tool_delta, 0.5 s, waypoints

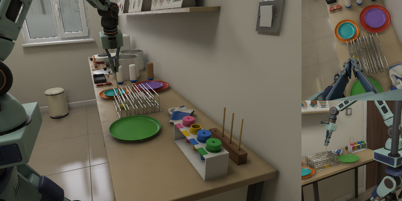R -190 242 1070, -5 95 32, 96 -4 28, 5. Base. Camera 466, -2 37 93, 100 5 0

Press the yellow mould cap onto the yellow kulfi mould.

R481484564483499494495 B500500500
